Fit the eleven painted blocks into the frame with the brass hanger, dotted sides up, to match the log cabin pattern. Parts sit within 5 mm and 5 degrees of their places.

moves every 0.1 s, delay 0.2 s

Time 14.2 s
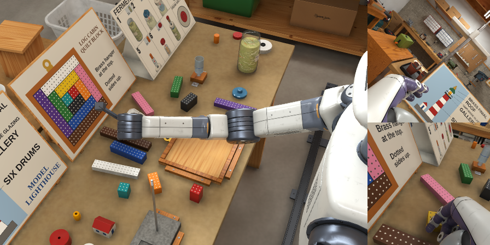C547 R451747471460590517539500592023t515521624i515573625m506543574r490540566l479539559e542716448 L456694310470506595595503530096t515512623i521394624m504394625r487393622l472396602e555748288

hold
R505502498
R511504496
R518506495500500499500
R520507494
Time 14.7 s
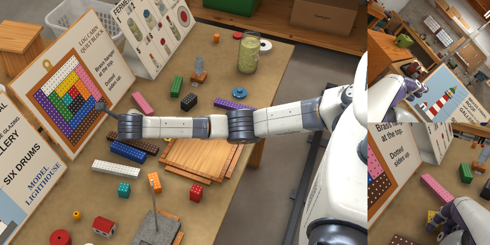C547 R452747471460590516539501592023t515521624i515573625m506543574r490540566l479539559e542717448 L456694310470506595595503530096t515512623i521394624m504394625r487393622l472396602e555748288

R515506493499500499500
R506504492
R499501491
R497501490
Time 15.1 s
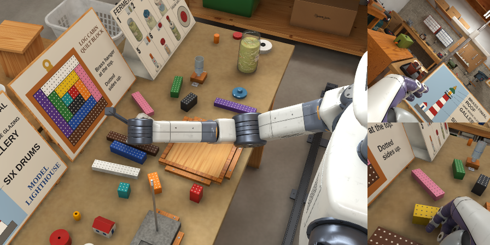C547 R459750468461591516539501592023t515521624i515573625m506543574r490540566l479539559e548723450 L456694310470506595595503530096t515512623i521394624m504394625r487393622l472396602e554748288

R496500491
R497500493
R498500496
hold
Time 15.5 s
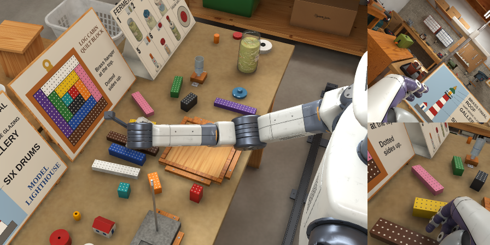C547 R458750465461591516539501592023t515521624i515573625m506543574r490540566l479539559e547723448 L456694310470506595595503530096t515512623i521394624m504394625r487393622l472396602e555748288

hold
R501502502
R501505505501499500500
R502508506
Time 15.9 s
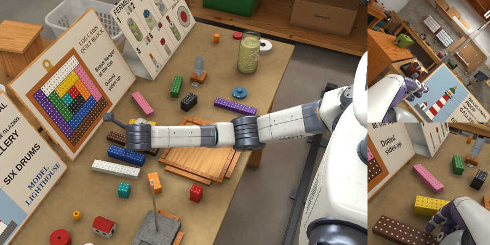C547 R458750464461591516539501592023t515521624i515573625m506543574r490540566l479539559e546723447 L456694310470506595595503530096t515512623i521394624m504394625r487393622l472396602e555748288

R501509504
hold
hold
hold
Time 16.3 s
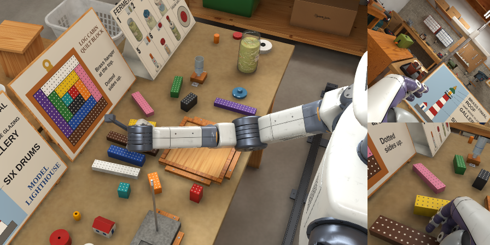C547 R458753466461591516538500592023t515521624i515573625m506543574r490540566l479539559e548724448 L456694310470506595595503530096t515512623i521394624m504394625r487393622l472396602e555748288

Rt500505500i499496500
hold
Ri500496500
Rt500504500i500495500
Ri500495500
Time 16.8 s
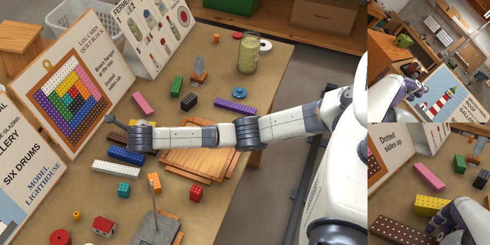C547 R458753465461591516538500592018t515524624i515571625m506543574r490540566l479539559e548724448 L456694310470506595595503530096t515512623i521394624m504394625r487393622l472396602e555748288

Rt500501500i500495500
Rt501504499i501496499m500500499
R500501500t501509498i502491498m500500497r500500497l500500498
R500500500t501514496i502487496l501500497
R500492500m500500497r500500497
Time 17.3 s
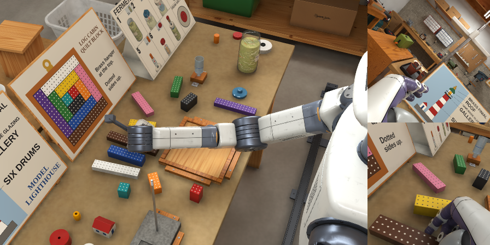C547 R458753465461591516538500592015t515526624i515567626m506543574r490540566l479539559e548724448 L456694310470506595595503530096t515512623i521394624m504394625r487393622l472396602e555748288

R500482500t501515496i501486496m500500497r500500497l501501497
R500468500m500500497r500500497e495490508
R502458501500499500500m500500497l500500498e494487511
R509453503500495499500m500500497r500500497l500500498e500490517
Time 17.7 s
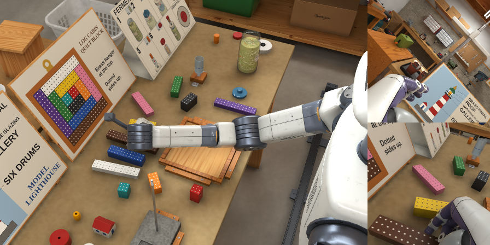C547 R458750465461591516539500592013t515527624i515567625m506544570r490540562l479539556e547723448 L456694310470506595595503530096t515512623i521394624m504394625r487393622l472396602e555748288

R520457506500489497500e510496524
R538473513500479494500m500500497r500501497l500501498e532508539
R553490517500470492500e554517549
R562499518500465493500m500500497l500501498e569518552
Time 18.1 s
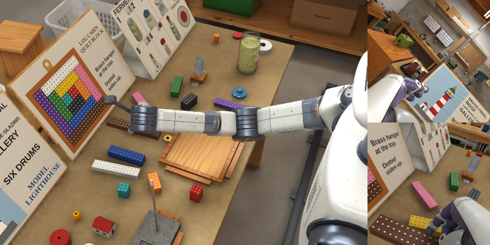C547 R462733466461591514532499595013t515527624i515566625m506544567r490540559l479540553e547720455 L456694310470506595595503530096t515512623i521394624m504394625r487393622l472396602e555748288

R562500515499464494500e575511548
R561500507498463495500m500501498r499501499l500501499e578504543
R559500498498463497500e580498536
R557501488497463499500e581493530
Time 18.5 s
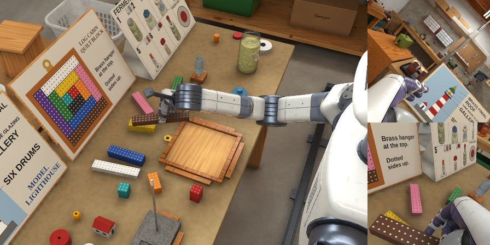C547 R488730473469595495481499598013t515527624i515566625m506544563r490541557l478541551e580725479 L456694310470506595595503530096t515512623i521394624m504394625r487393622l472396602e555747288

R556501480496463501500m500501500r500502499
R555500472495463503500
R553501467494464504500
R547508468494467505500
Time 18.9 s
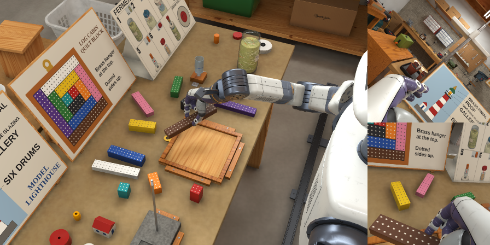C547 R508731469476595480440502580014t515527624i515566625m506545563r490542556l478542551e604723487 L456694310470506595595503530096t515512623i521394624m504394625r487393622l472396602e555747288

R538517473495473505500
R524527483496483504500
R511534492497492502500
R503532498
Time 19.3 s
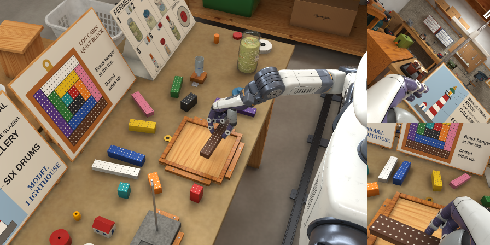C547 R528733456483592465411501546014t515527624i515566625m506545563r490543556l478542551e634711491 L456694310470506595595503530096t515512623i521394624m504394625r487393622l472396602e555747288

R500524500
R500513500
hold
hold
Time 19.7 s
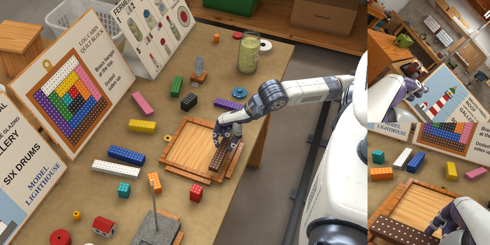C547 R531746454484591461408501539014t515527624i515566625m506545563r490543556l478542551e641713486 L456694310470506595595503530096t515512623i521394624m504394625r487393622l472396602e555747288

hold
R500501500
R501503500501499501500
R501504500
R500504500
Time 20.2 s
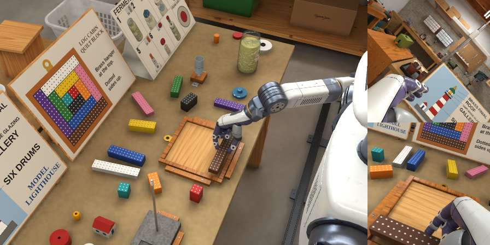C547 R531747453484591461408500539014t515527624i515566625m506545563r490543556l478542551e641713486 L456694310470506595595503530096t515512623i521394624m504394625r487393622l472396602e555747288

R500505500
R500507500
R502506499
R502503499
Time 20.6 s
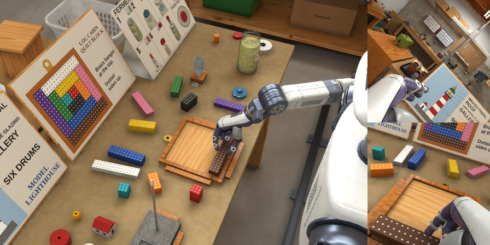C547 R531749453483591462408499539014t515527624i515566625m506545563r490543556l478542551e642713485 L456694310470506595595503530096t515512623i521394624m504394625r487393622l472396602e555747288

R502501499
hold
hold
hold
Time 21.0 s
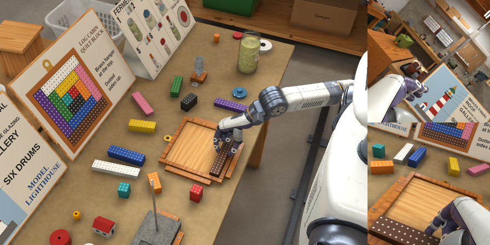C547 R532750453483591462408499539014t515527624i515566625m506545563r490543556l478542551e643713485 L456694310470506595595503530096t515512623i521394624m504394625r487393622l472396602e555747288

R500501500t500507498i501493498
Rt500499500i500499500
R500501500499500500500t500498500i500502500
R500499500t500496500i500504500
R501494502500499501500t500496500i500504500
R502487504502496502500
R504483514506489506500t500498500i500502500m500499505r500499502l500500502
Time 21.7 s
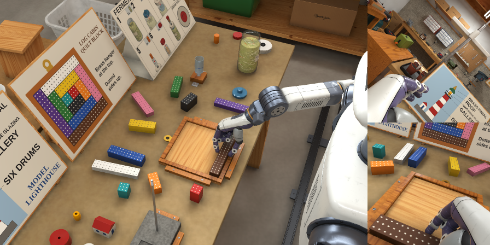C547 R532750453483590461408500539018t515525624i515570625m506545563r490543556l478542551e643713485 L456694310470506595595503530096t515512623i521394624m504394625r487393622l472396602e555747288

R507483523510482510500t500498500m500499506r500498506l500499504
R509488528512479511500m500500506r500498504l501497505e515441518
R508494528512478511500m500500506r500497504l501498505e510449513
R507499527512479510500m500499505r500499505l500500503
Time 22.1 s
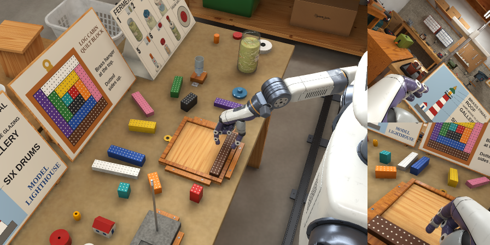C547 R534744460481592467403488521022t515522624i515572625m506544568r490541559l478541554e647694492 L456694310470506595595503530096t515512623i521394624m504394625r487393622l472396602e555747288

R506500527513480509500l500500503e507486500
R507500527513480508500m500500502e510514490
R508500529514478508500r500500502e510533484
R510500531516474509500m500500501r500500501l501500501e504533486
